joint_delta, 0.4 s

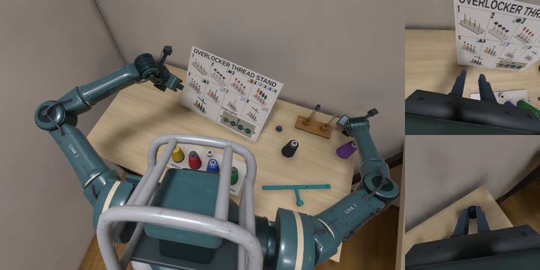R joints 77 51 -99 51 -110 42 45, 635 -536 24, 48 -29 -83, -50 -86 1, 17. L joints 112 55 -100 105 -88 70 26, 528 220 272, 43 -19 -88, -41 -91 0, 29. Torso joints 377. Base. Camera 19 -44 963, 41 15 -90, 24 -97 -5

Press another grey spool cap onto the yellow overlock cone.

R555553514583508554459484 B500500500
